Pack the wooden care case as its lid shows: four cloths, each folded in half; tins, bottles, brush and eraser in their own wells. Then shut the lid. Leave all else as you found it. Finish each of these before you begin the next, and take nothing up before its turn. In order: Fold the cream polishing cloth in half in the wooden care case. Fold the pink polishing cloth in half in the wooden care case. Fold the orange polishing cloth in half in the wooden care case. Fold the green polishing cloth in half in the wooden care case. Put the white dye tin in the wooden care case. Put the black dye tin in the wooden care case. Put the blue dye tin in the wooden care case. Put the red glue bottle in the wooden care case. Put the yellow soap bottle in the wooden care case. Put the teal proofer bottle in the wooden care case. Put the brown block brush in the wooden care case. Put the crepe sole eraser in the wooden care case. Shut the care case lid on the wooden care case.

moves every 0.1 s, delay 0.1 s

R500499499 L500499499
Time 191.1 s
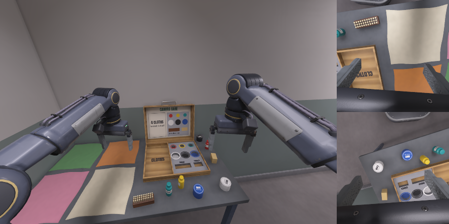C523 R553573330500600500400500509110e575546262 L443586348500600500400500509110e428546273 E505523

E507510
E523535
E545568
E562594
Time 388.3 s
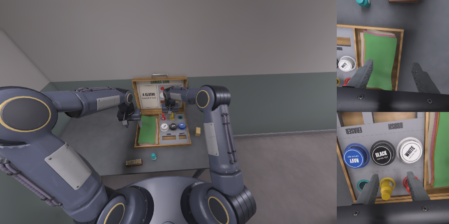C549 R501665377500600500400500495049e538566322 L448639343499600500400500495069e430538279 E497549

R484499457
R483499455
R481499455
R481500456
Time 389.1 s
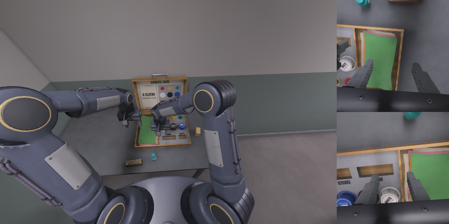C549 R486665342501600500400501495049e530551307 L448639343499600501400500495069e431538279 E497549

R484500463
R486500467
R488501470
R490503473
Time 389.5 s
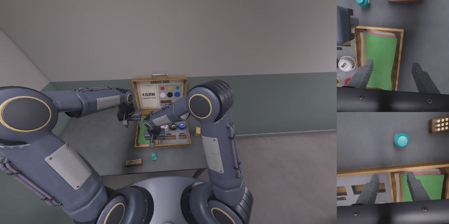C549 R480665327501600500400501495049e525548301 L448639343499600501400500495069e431538279 E497549

R491508477
R493512479
R494514482
R495514485
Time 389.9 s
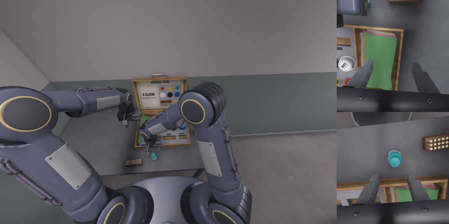C549 R476669318501600500400501495049e520548297 L448639343499600501400500495069e431538279 E497549

R497512490
R498508493
R500504496
hold
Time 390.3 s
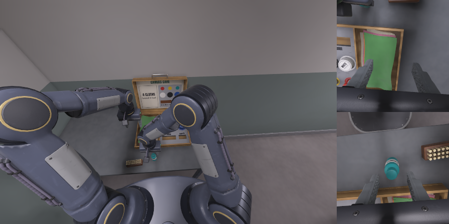C549 R475673314501600499400501495049e515550297 L448639343500600501400500495069e431538279 E497549

hold
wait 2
R501503499
R501506499
R501510499e497507507
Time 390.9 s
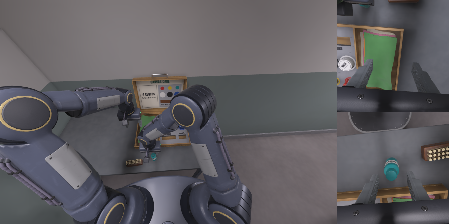C549 R475674314500600499400500495049e515550297 L448639343500600501400500495069e431538279 E497549

R502513499e496508508
R502516499
R501516499500499501497
R501516499
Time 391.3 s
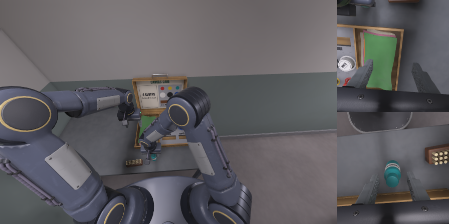C549 R475680314501600499400501495049e512553300 L448639343500600501400500495069e431538279 E497549

R502514500
R502511500501500500500
R501508500
hold
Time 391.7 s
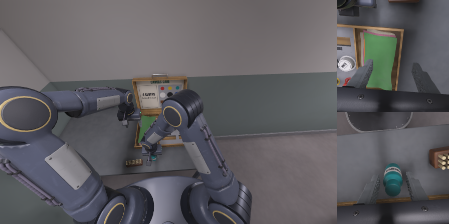C549 R475686314500600500400500494046e509557302 L448639343500600501400500495069e431538279 E497549

hold
hold
R501499499500500500496
hold
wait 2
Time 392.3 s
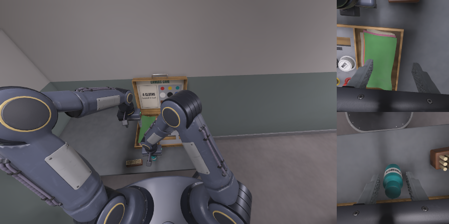C549 R475686314500600500400500494046e508558302 L448639343500600501400500495069e431538279 E497549

R501500499500500500496
hold
R501500499500500500496
R500499499
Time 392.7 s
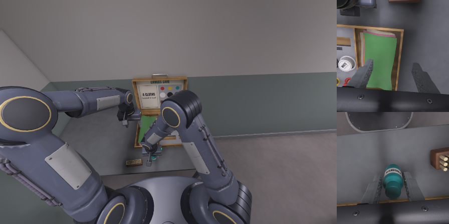C549 R475687314500600500400500494034e508558302 L448639343500600501400500495069e431538279 E497549

R500499499500500501496
hold
R501499499500500500496
hold
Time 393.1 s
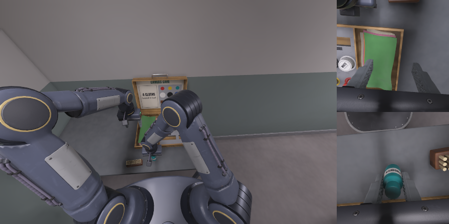C549 R475686314499600500400499494031e508558302 L448639343500600501400500495069e431538279 E497549

hold
hold
R501495499
R501489499500500500506
R501482500
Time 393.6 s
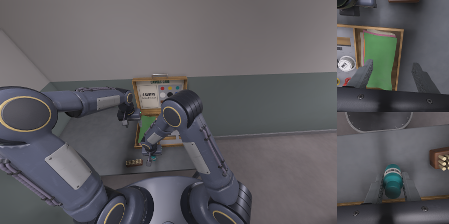C549 R475685314500600500400500494031e509557302 L448639343500600501400500495069e431538279 E497549

R501478500501500500500
R501476500
R502477501
R506480505
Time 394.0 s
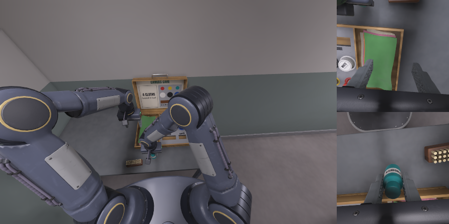C549 R475676314500600501400500494031e513552299 L448639343500600501400500495069e431538279 E497549

R511483511
R520485523
R528487534
R533491539
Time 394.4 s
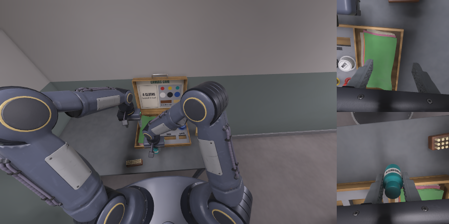C549 R481669322500600500400500494031e521548299 L448639343500600501400500495069e431538279 E497549

R532494538
R531496537
R530498536
R529500535
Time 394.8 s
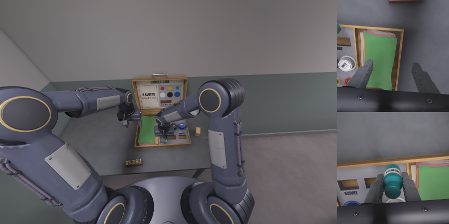C549 R494667338500600500400500494031e533549305 L448639343500600501400500495069e431538279 E497549

R529500535
R529499535
R528499535
R527499536
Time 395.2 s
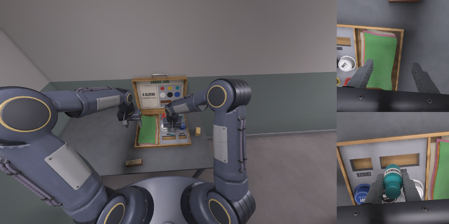C549 R506667353500600500400500494031e541552310 L448639343499600501400500495069e430538279 E497549

R526500537
R523499538
R520499537
R517499537
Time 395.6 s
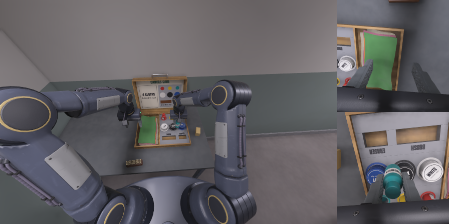C549 R516667369500600500400500494031e547558316 L448639343499600501400499495069e430537279 E497549

R514500538
R512501541
R511502542
R509504537
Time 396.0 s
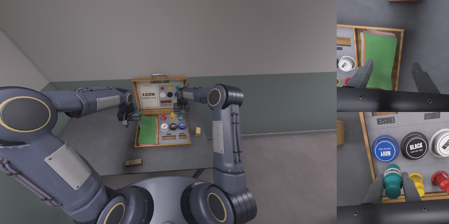C549 R522668386500600500400500494031e549567323 L448639343499600501400499495069e430537279 E497549

R507505529
R504508518
R502511509
R500514504
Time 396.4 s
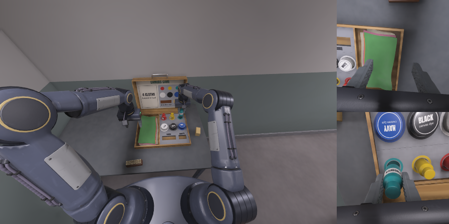C549 R525671397500600500400500494031e547577329 L448639342499600501400499495069e430537279 E497549

R500515502
R500513501
R500510500
R500505499
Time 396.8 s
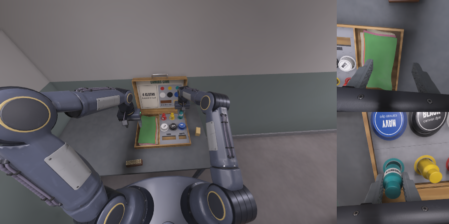C549 R524677398500600500400500494031e547582331 L448639342499600501400499495069e430537279 E497549

hold
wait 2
R500500499
R499501499500501500500
R499502499
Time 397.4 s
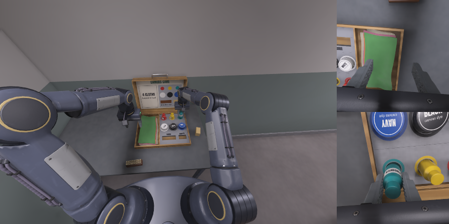C549 R524678398500600500400500494031e546583332 L448639343499600501400499495069e430537279 E497549

R499503498
R500504498
R501505499
R501505499
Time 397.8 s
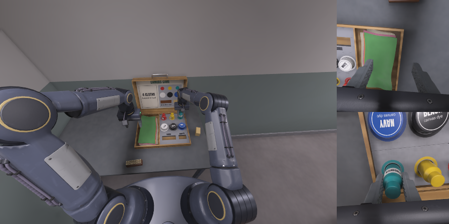C549 R524680398500600500400500495031e546583332 L448639343499600501400499495069e430537279 E497549

R500504499
R500503499
R500504499
R501504499
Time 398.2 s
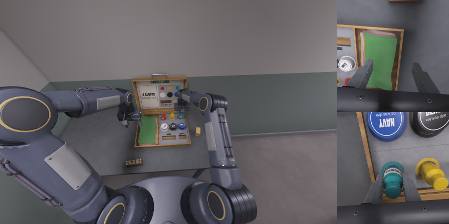C549 R524682398500600500400500495031e546585333 L448639343499600501400499495069e430537279 E497549

R500504499
R500504499
R500505499
hold
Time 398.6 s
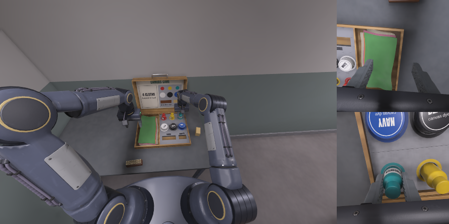C549 R524684398500600500400500495031e546586333 L448639343499600501400499495069e430537279 E497549

R500499499
hold
hold
hold
hold
hold
R500499499500500500513
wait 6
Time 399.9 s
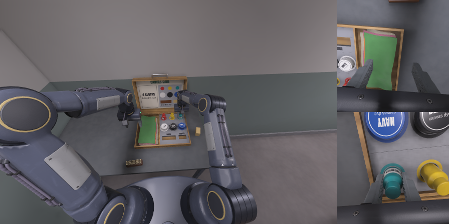C549 R524684398500600500400500495031e546586333 L448639343499600501400499495069e430537279 E497549

R501499499
hold
hold
hold
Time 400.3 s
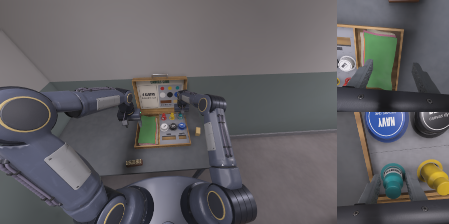C549 R524684398500600500400500495044e546586333 L448639343499600501400499495069e430537279 E497549

R500494499 L500500498500502500500
R500489499500499500500 L500502496500504500500
R500482499 L500503494500507500500
R500479498 L499505492500510500496
R500476498 L499506491500512500500
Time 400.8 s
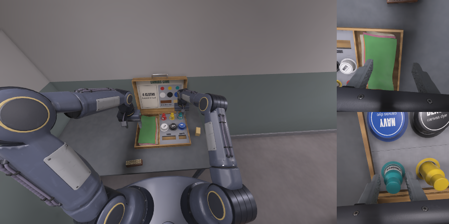C549 R524681398500600500400500494044e546584332 L448640341500600500400500500069e430537278 E497549

R500477498 L499507489500513499494
R501479497 L499508488500514499500
R503483495499501500503 L499509487500515500495
R507485492 L500509486500515500500
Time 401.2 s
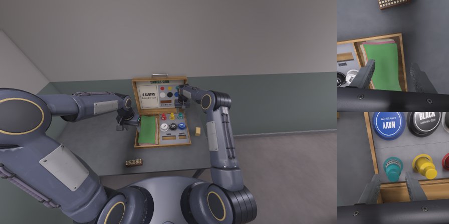C549 R524671398500600500400500494044e547579330 L447643337500600500402500519063e428537277 E497549

R512487488500502500500 L499510484500515500500
R516488485500503500500 L499511483500516500500
R517490483500503500500 L499511483500516500497
R517492483500503500500 L499512484500516500500
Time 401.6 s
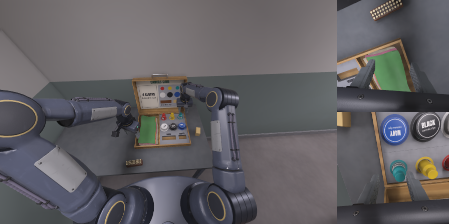C549 R529666393500600500400500497047e550572327 L447648332500600500408500540061e427537276 E497549

R516495483500503500500 L498511484500516500500
R516497483500504500500 L498511484500516501500
R517499483500504500503 L498510484500516500497
R517500483500503500500 L499510484500516500500
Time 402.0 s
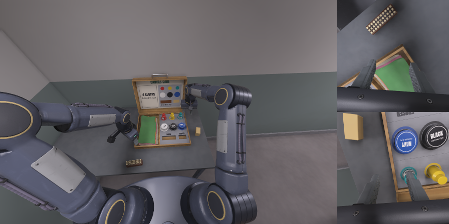C549 R535664387500600500400500502047e555565322 L446653325500600500421500561058e425537275 E497549

R517500482500503500500 L499510484500516500500
R516500482500503500500 L498510484500516500500
R517500481500504500500 L498511484500516500497
R517501481500504500500 L498511485500516500500
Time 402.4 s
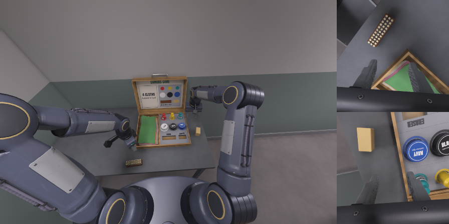C549 R542664380500600500400500506050e559560318 L446657319500600500437500578055e424538275 E497549

R517501482499504500500 L498511485500516500500
R516502483500504500500 L498512485500515500500
R514502483500503500500 L499513486501515500500
R513504484500503500500 L499515486500515500500
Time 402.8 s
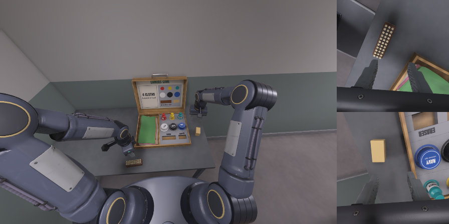C549 R549665373500600500401500512050e563557313 L445663313500600500456500590052e423538276 E497549

R512507485500504500500 L499517486500514500500
R510512487500504500500 L499518488500513500500
R508515488500503500500 L499517490500511500500
R506514491500502500500 L499514492500509500500
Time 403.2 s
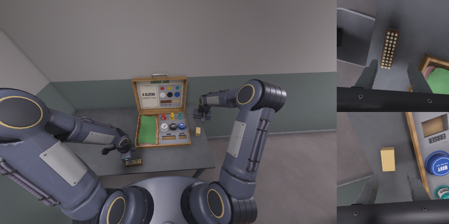C549 R554668367500600500402500517050e566555311 L444670308500600500476500597052e423540281 E497549

R504510493500502500500 L499511494501506500500
R502505496 L500506496501503500500
R501501498 L500501498500501500500
hold
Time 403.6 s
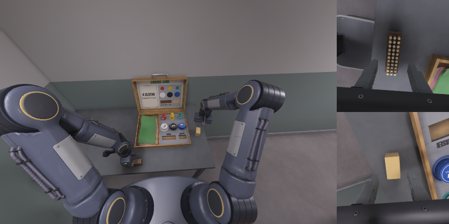C549 R556673364500600500402500520050e566556312 L444675305500600500485500599052e425542286 E497549

hold
L500502499
L500506499500500500497
L500510499
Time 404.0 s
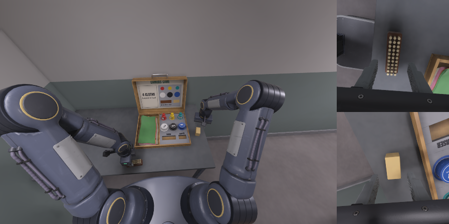C549 R556673364500600500402500520050e566556312 L444675306500600500486500599052e425542287 E497549

L500512500
L500514499
L500515499
L500516499
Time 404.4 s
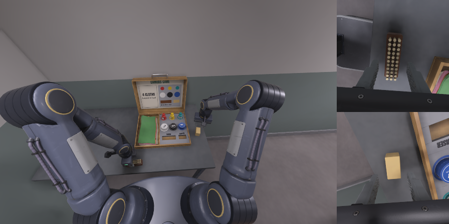C549 R556673364500600500402500520050e566556312 L444680306500600500486500599049e430545293 E497549

L500516500500500501497
L500515500
L500513499
L500510499
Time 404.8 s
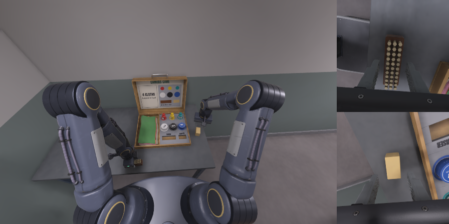C549 R556673364500600500402500520050e566556312 L444687306500600500486500599046e440550303 E497549

L499507499
L499504499
hold
hold
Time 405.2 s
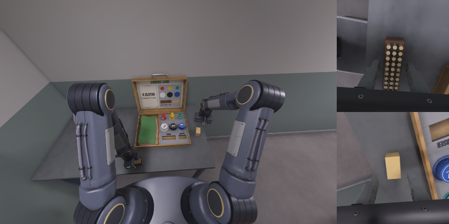C549 R556673364500600500402500520050e566556312 L444690306500600500486500599046e447553307 E497549

hold
L500500499500500500494
hold
hold
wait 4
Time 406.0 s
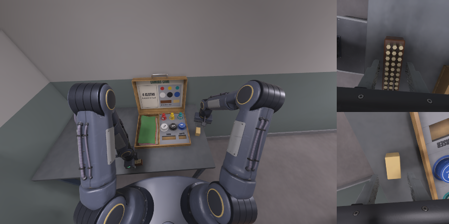C549 R556673364500600500402500520050e566556312 L444690306500600500486500599040e447553307 E497549

L500499499500500500494
hold
L500500499500500500494
hold
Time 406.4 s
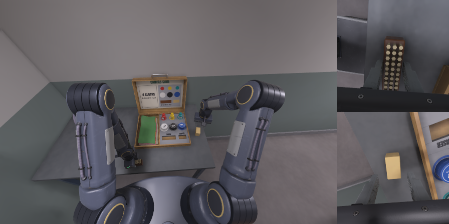C549 R556673364500600500402500520050e566556312 L444690306499600500486500599032e446553307 E497549

L500500499501500500494
hold
L500500499500500500500
hold
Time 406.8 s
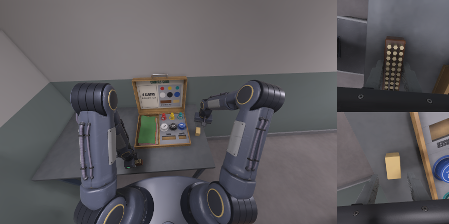C549 R556673364500600500402500520050e566556312 L444690306499600500486500599031e448553307 E497549

hold
hold
L500496499
L500490499500500499500
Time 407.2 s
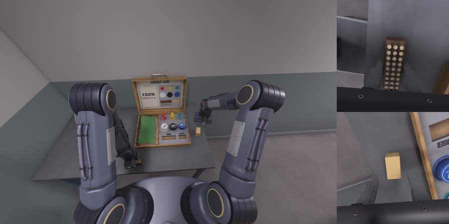C549 R556673364500600500402500520050e566556312 L444690306499600500486500599031e447553307 E497549

L500484499
L500481500
L501480501
L503481502
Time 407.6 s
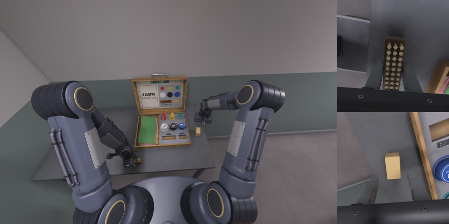C549 R556673364500600500402500520050e566556312 L444683306500600500486500599031e435548300 E497549

L508485506500501500500
L515488511
L524489519500501500500
L531491524500501499500
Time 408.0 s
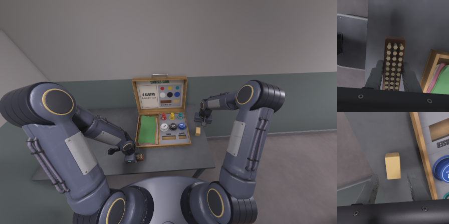C549 R556673364500600500402500520050e566556312 L449677310500600500486500599031e428545293 E497549

L535493528500502499500
L536495528
L536496527501501500500
L534498525501502500500
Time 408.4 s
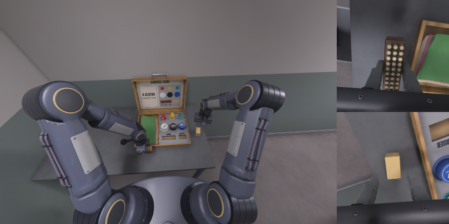C549 R556673364500600500402500520050e566556312 L463675322501600500488500599031e432547297 E497549

L534500526
L535501527500501500500
L537501528500501500500
L536501527500502500500
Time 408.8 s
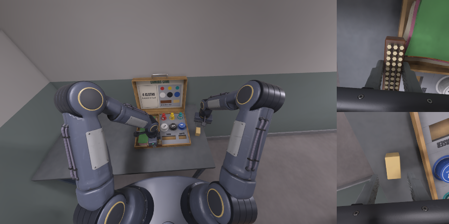C549 R556673364500600500402500520050e566556312 L478675333500600500490500600031e440552304 E497549

L534501525
L531501522501501499500
L527501519501501499500
L522503516
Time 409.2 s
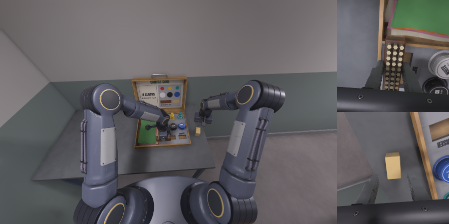C549 R556673364500600500402500520050e566556312 L492676343500600500492500600031e448558311 E497549

L517505513
L512506509
L509508506
L506510504
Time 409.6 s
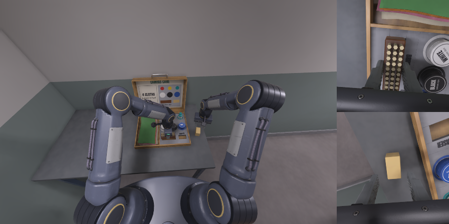C549 R556673364500600500402500520050e566556312 L498678349500600500493500600031e453563315 E497549

L503509502
L501506501
L500503500
hold
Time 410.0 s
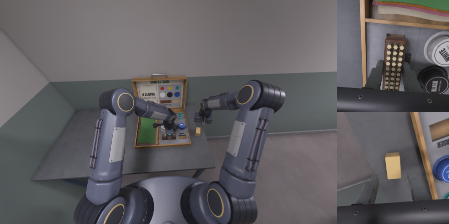C549 R556673364500600500402500520050e566556312 L500682350501600500493500600031e456566317 E497549

hold
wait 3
L499500499500501501500
L498502499
L499503499
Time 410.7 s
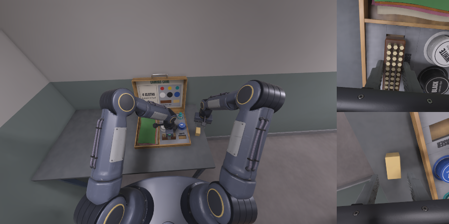C549 R556673364500600500402500520050e566556312 L500682350500600500494500600031e456566317 E497549

L499504499
L499504499
L499504499
L499504499
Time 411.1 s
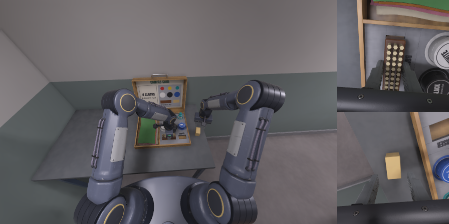C549 R556673364500600500402500520050e566556312 L500684350500600500494500600031e457567318 E497549

L500505499
L500505499
L500504499
L499503499
